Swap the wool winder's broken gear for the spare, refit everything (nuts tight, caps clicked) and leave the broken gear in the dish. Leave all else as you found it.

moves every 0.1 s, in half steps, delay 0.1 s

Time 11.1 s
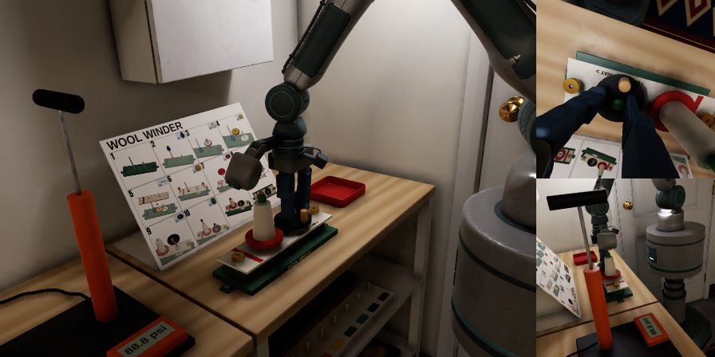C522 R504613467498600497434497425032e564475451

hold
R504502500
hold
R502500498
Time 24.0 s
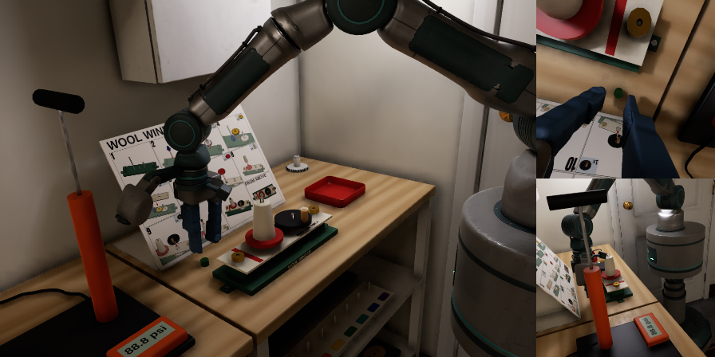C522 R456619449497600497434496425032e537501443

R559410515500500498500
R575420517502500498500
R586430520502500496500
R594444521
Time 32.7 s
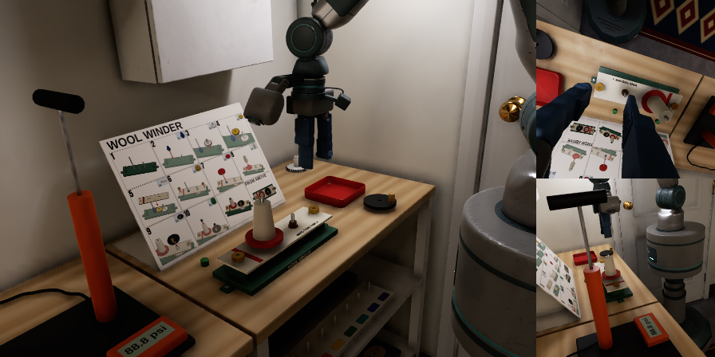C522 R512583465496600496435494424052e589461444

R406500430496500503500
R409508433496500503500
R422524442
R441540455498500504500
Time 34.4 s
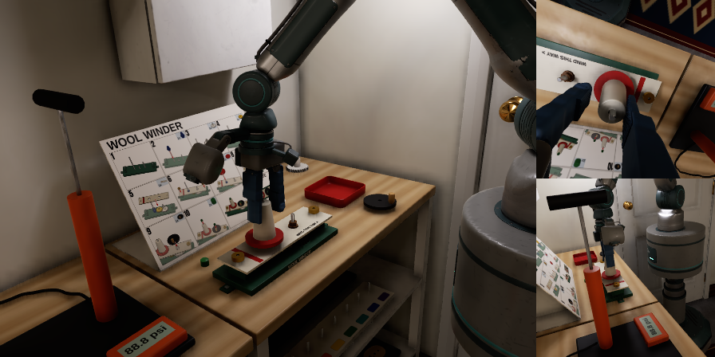C522 R487604447494600493435491425052e561475441

hold
R504496500
hold
hold
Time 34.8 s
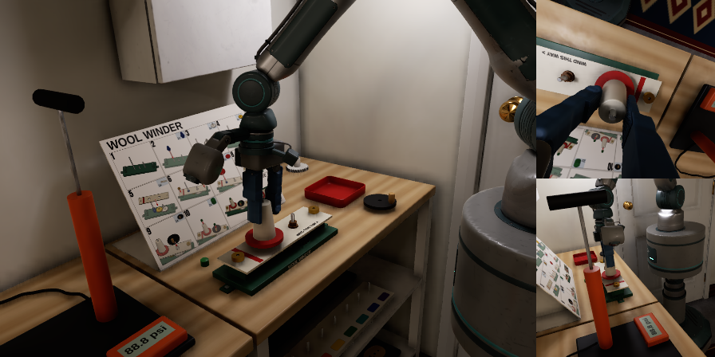C522 R487604447494600493435491425037e561475442

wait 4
R502484500
R502468500
R502446500
R504432500
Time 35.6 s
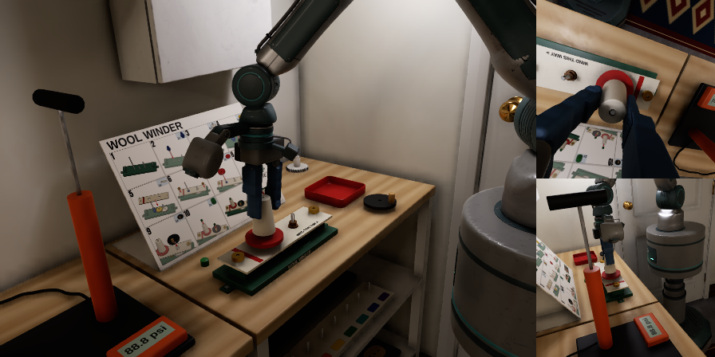C522 R487600447494600493435491425037e563474441

R504422500
R504418500
R504416500
R500422502
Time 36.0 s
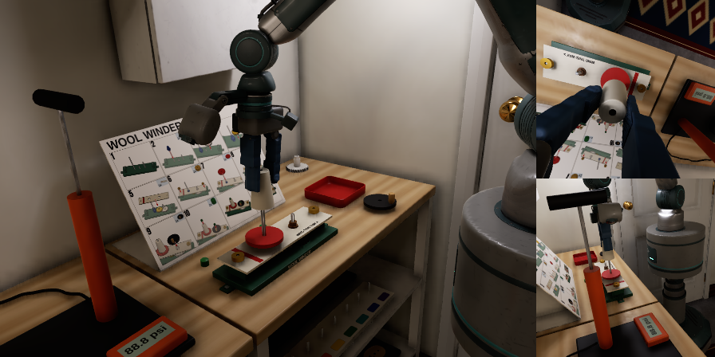C522 R487585447494600493435491425037e570469440

R484450512
R465488524
R447532536
R439560541
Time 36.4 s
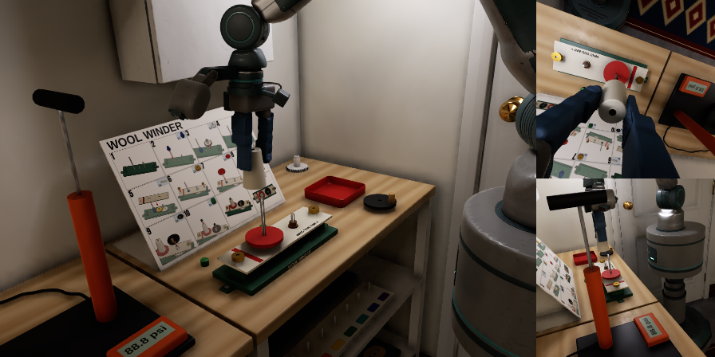C522 R483578450494600493435491425037e571468441

R441578539
R447588536
R456596531
R465600524
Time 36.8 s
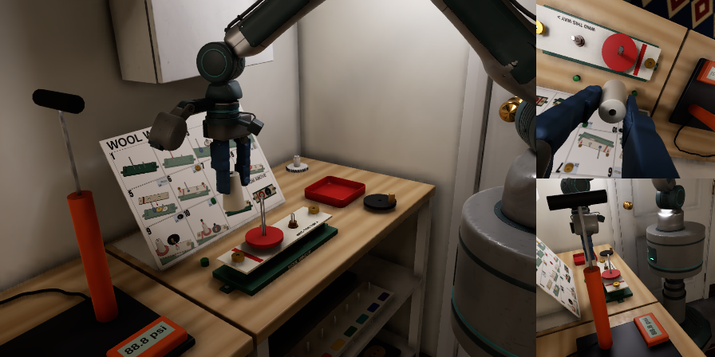C522 R471594458495600493435491425037e557480446

R476598515
R487592508
R497574506
R502552502
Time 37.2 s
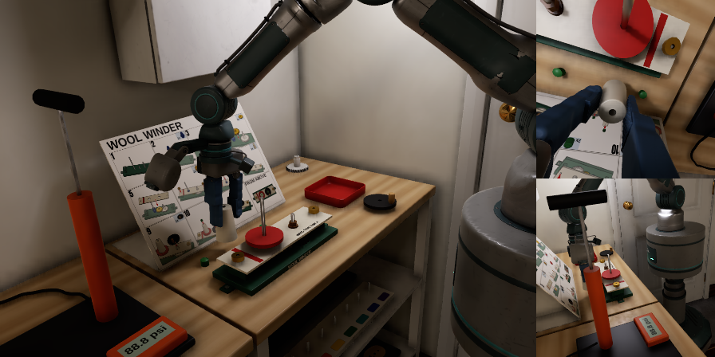C522 R466614461495600493435491425037e545492450

R504530500
R502516498
R502506498
R502500500
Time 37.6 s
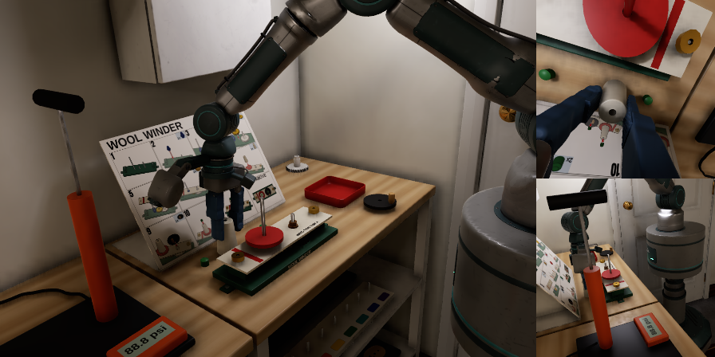C522 R466621461494600493435491425037e542496450

hold
hold
R502498500500500500514
hold
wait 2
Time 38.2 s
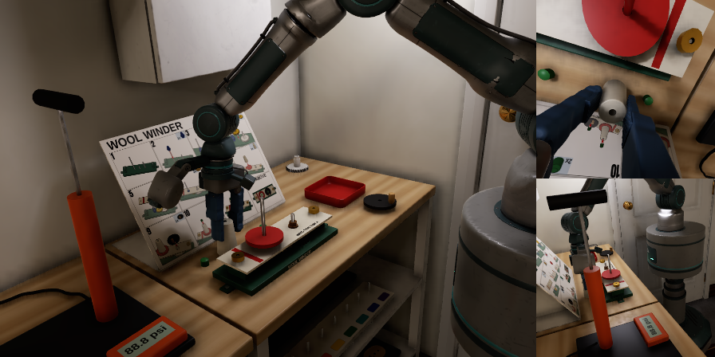C522 R466621462494600493435491425042e542496450

R504496500
hold
R502494498
R500494498
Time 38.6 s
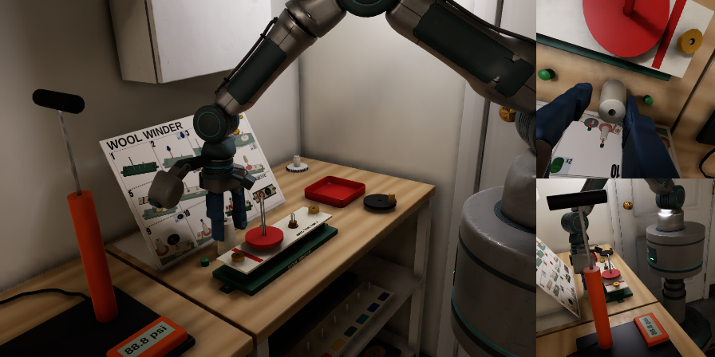C522 R466621462494600493435491425052e542496450

R500488496
R500476496
R500458496
R502440498
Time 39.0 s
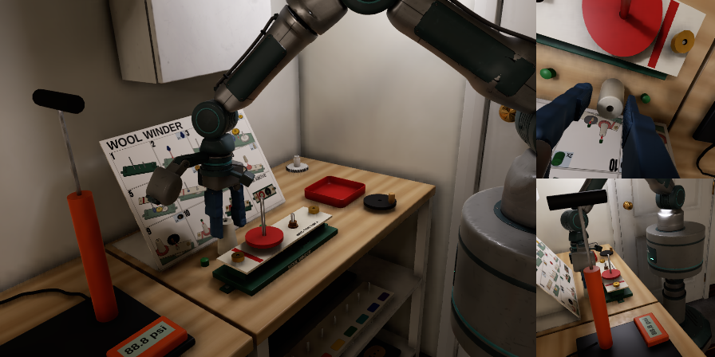C522 R465618461494600493435491425052e543495450

R504422497500500502538
R511412493498500502500
R520404482496500503500
R529402473493500505500
